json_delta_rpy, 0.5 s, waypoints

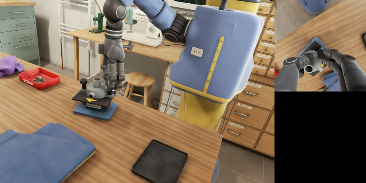R 710 -192 932, 0 -1 -100, 46 89 -1, 14, tips 0 -19 176, 15 18 178, -15 17 177. Camera 1272 257 1285, -77 -45 -46, -55 83 11

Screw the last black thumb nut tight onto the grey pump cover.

{"arm": {"position": {"x": -0.8, "y": 0.5, "z": -0.5}, "rotation": {"roll": 0.2, "pitch": 0.0, "yaw": -22.6}, "grip": 0.00, "thumb": {"thumb_x": 0.0, "thumb_y": 29.4, "thumb_z": -15.5}, "index": {"index_x": 0.0, "index_y": -24.4, "index_z": -11.0}, "middle": {"middle_x": 0.0, "middle_y": -23.9, "middle_z": -11.0}}}
